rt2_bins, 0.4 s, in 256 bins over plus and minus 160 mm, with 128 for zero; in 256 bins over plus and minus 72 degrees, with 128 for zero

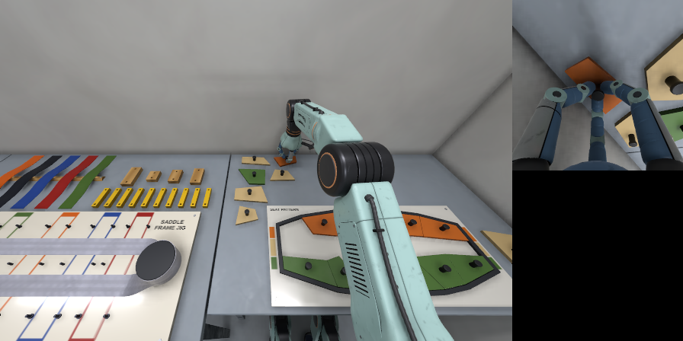R 670 63 28, 12 1 -99, -50 86 -5, 11, tips 0 -12 147, 11 7 147, -13 7 147. Base. Head 0 46. Camera 67 210 562, 70 0 -72, 0 -100 0

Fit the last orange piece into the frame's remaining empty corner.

0 125 128 151 128 128 124 255 128 130 127 127 127 128 130 128 128 128 128 128 128 128
